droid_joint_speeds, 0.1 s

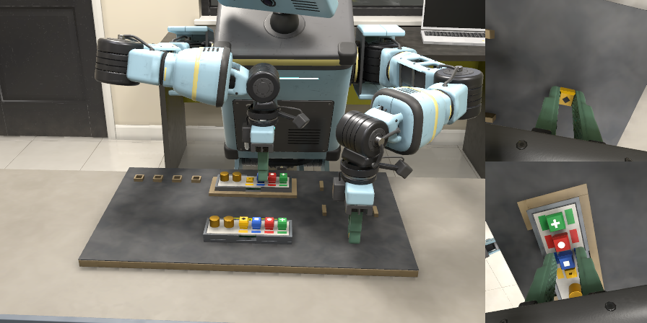R joints 138 22 -98 116 -77 82 3, 403 -42 58, 0 0 -100, 100 -2 0, 25. L joints 126 24 -95 75 95 -89 -41, 606 139 31, 0 0 -100, 100 -4 0, 17. Torso joints 347. Base. Camera 1578 -5 644, -90 -6 -43, -6 100 -1

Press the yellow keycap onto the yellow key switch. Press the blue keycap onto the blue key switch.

[0.03, 0.08, 0.03, 0.04, 0.04, 0.04, -0.04, 0.77, 0.00, -0.01, 0.00, -0.02, 0.00, 0.00, -0.01, 0.91, 0.001, 0.000, 0.000, 0.00]
